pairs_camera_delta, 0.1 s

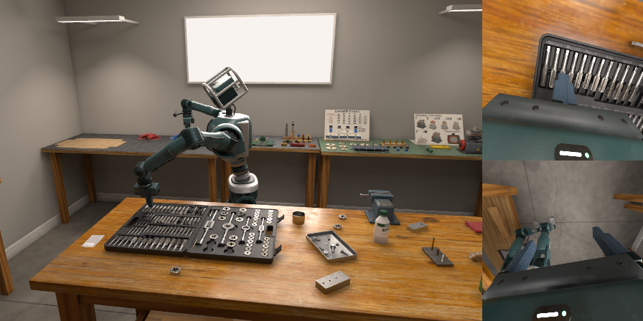R -361 -179 2364, 1 96 28, -6 -28 96, 110. L -448 217 1714, 5 84 54, 99 3 -15, 0. Base. Camera 756, -1 -96 -29

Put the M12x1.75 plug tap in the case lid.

R: position x=+0 y=+0 z=+0 | L: position x=+0 y=-20 z=-6 rotation rx=+0.4 ry=-0.1 rz=+0.2 grip=+28 | base forward=+0 left=+0 turn_left=+0.0
